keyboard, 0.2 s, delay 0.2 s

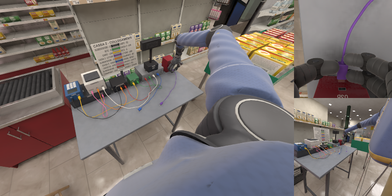R 291 748 1019, -7 100 4, -85 -4 -52, 8, tips 0 -18 158, 15 10 159, -15 16 160. Base. Head -36 50. Camera 785, 0 77 64, 100 0 0

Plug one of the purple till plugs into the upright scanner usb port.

> a8 w7 x8
